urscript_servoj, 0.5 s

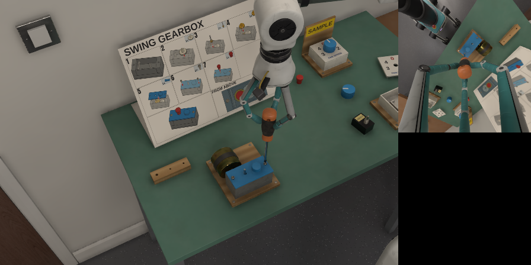R joints 98 27 -92 96 -84 91 -118, 480 -8 247, 1 -1 -100, 99 13 1, 25, tips 0 -21 198, 18 11 198, -11 7 197. Torso joints 449. Base. Camera -60 374 1055, 57 -22 -79, -44 -89 -7
servoj([1.7043, 0.4688, -1.6066, 1.6748, -1.4729, 1.5846, -2.0665])
rq_move(219)
set_thumb([0.000, -0.021, 0.198])
set_index([0.018, 0.011, 0.198])
set_middle([-0.011, 0.007, 0.197])
set_torso([0.449])
set_base([0.000, 0.000, 0.0000])

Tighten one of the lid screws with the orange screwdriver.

servoj([1.7002, 0.4696, -1.6138, 1.6790, -1.4753, 1.5780, -1.8771])
rq_move(241)
set_thumb([0.002, 0.007, 0.188])
set_index([-0.015, -0.018, 0.179])
set_middle([0.008, -0.005, 0.188])
set_base([0.000, 0.000, -0.0003])
